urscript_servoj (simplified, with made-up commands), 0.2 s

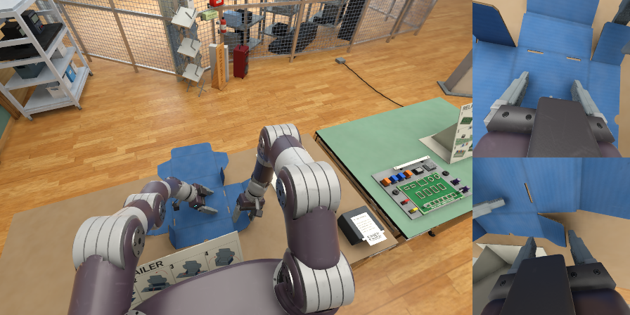R joints 8 49 44 77 40 30 -45, 375 -163 52, -17 35 -92, -5 -94 -34, 66. L joints -13 73 49 20 56 46 -123, 500 -56 21, -3 -61 -79, -100 6 0, 87. Torso joints 934. Base. Camera 11 -23 905, 61 -18 -77, -29 -96 0
right: servoj([0.1416, 0.8512, 0.7759, 1.3362, 0.6970, 0.5175, -0.7905])
right: rq_move(75)
left: servoj([-0.2353, 1.2778, 0.8552, 0.3473, 0.9847, 0.8085, -2.1503])
left: rq_move(18)
set_torso([0.934])
set_base([0.000, 0.000, 0.0000])

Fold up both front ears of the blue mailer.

right: servoj([0.1413, 0.8516, 0.7706, 1.3361, 0.6907, 0.5218, -0.7835])
left: servoj([-0.2394, 1.3120, 0.8360, 0.3394, 0.9790, 0.7952, -2.1391])
left: rq_move(17)
set_torso([0.933])
set_base([0.000, 0.000, 0.0003])
